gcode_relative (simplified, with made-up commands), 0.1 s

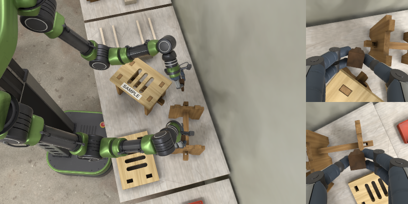R 675 -142 308, 39 2 -92, -4 -100 -4, 18, tips 0 -17 145, 12 17 146, -12 18 145. L 669 157 252, 39 -9 -91, 0 -100 10, 18, tips 0 16 144, 12 -18 146, -12 -19 146. Base. Camera 551 -448 1535, -1 36 -93, 100 6 1

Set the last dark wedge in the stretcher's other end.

T1 G91 G1 X0.7 Y-1.4 Z-0.6 A0.0 B0.0 C0.0 S2.7
T2 G91 G1 X0.7 Y-1.4 Z-0.2 A0.0 B0.0 C0.0 S2.6
